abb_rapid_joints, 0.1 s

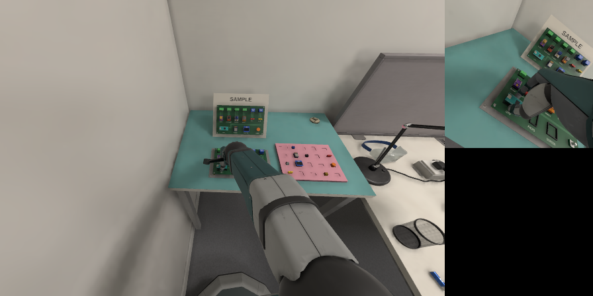R joints -94 32 91 23 16, -9 633 36, -17 -5 -99, 16 99 -7, 7, tips 16 30 125, 16 61 125, 6 44 68. Torso joints 477. Base. Head 83 49. Camera -51 250 605, 7 65 -76, 99 -11 0
MoveAbsJ [-94.0,32.0,90.9,23.3,16.3], vmax, fine, tool0;
g_MoveTo 7.3;
Set_thumb [15.7,30.2,124.5];
Set_index [15.6,61.1,124.8];
Set_middle [6.3,43.8,67.9];
Set_torso [476.9];
Set_base [0.0,0.0,0.0];
Set_head [83.4,49.3];

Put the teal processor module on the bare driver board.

g_MoveTo 5.0;
Set_thumb [15.7,31.2,124.5];
Set_index [15.6,60.1,124.8];
Set_middle [6.3,43.8,68.1];
Set_head [83.5,49.4];
